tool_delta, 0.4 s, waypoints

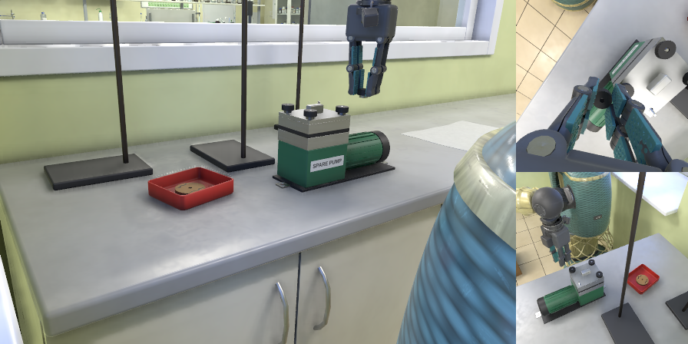R 211 115 871, -1 100 0, -84 -1 54, 21. Camera 320, 1 32 95, 100 -2 0

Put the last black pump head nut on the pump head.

R487569502500500410479
